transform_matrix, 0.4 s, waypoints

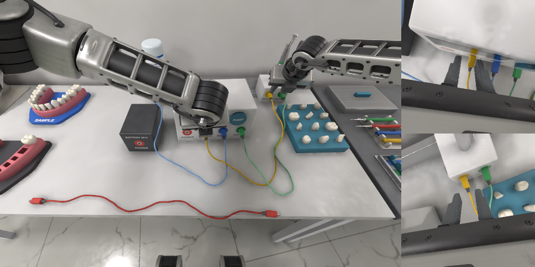R 632 -280 108, 50 -7 -87, -14 -99 0, 26. L 456 -4 107, 50 5 -86, 10 -100 0, 26. Base. Head 0 50. Camera 117 0 482, 64 0 -77, 0 -100 0
right matrix: 0.857 -0.145 0.495 0.632 -0.125 -0.989 -0.073 -0.280 0.500 0.001 -0.866 0.108; gripper: 0.026
left matrix: 0.860 0.097 0.501 0.456 0.085 -0.995 0.048 -0.004 0.503 0.002 -0.864 0.107; gripper: 0.026
base: 0.000 0.000 0.000
head: 0.001 0.879

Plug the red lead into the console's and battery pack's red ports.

right matrix: 0.714 -0.557 0.424 0.517 -0.468 -0.830 -0.303 -0.252 0.521 0.018 -0.853 0.160; gripper: 0.031
left matrix: 0.767 0.476 0.430 0.405 0.423 -0.880 0.217 0.120 0.482 0.016 -0.876 0.107; gripper: 0.029
